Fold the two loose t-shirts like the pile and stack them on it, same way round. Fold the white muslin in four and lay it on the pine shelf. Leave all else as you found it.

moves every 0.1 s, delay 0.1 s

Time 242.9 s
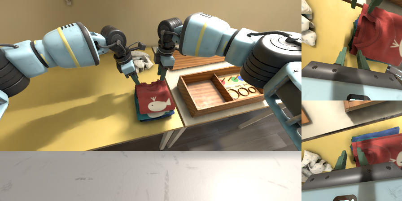C558 R513607354490599490524493403032e568543301 L484607346526596500524493403032e411547297 E500558

R496496516505500501500 L496495516504500501500
R497490512504500501500 L497489512504500501500
R498484509503500501500 L498484508503500501500
R499480504502500501500 L499481503503500501500
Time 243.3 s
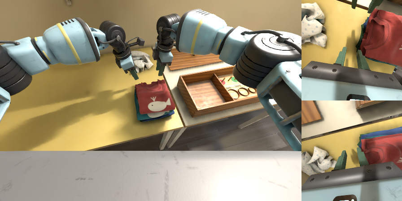C558 R511605359488599496525499403032e566542301 L482605352525597505524499403032e412545298 E500558

R500480500502500500500 L500481500
R501488499 L500488499
R501496499
hold
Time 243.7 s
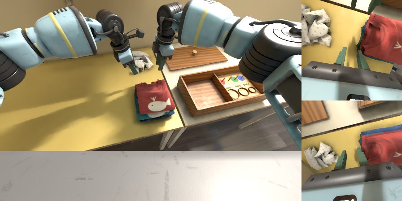C558 R511598360488599499525502403032e567538302 L482598353525597508524502403032e411542298 E500558

hold
hold
hold
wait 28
L500500500501500500500
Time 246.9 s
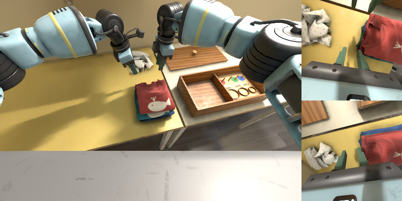C558 R511598360488599499525502403032e567538301 L482598353525597507524501403032e411542298 E500558

R502499498501498500500 L499500501501502501500
R505498497502495499500 L497500501502504501500
R507496496502493498500 L496501501502506502500
R507496495502492498500 L494502502503507502500
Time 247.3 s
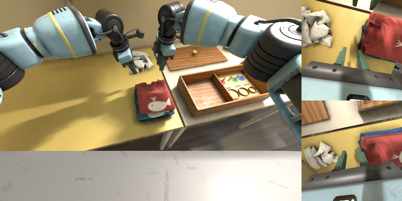C558 R512597359489599500529503404032e569537301 L481598353524597509520504402032e411541297 E500558

R508495494503492498500 L493501503503508502500
R510495494503491498500 L493502502503508503500
R510494493503489498500e514490498 L493502503504509503500
R511494492503489497500 L492502503504510503500
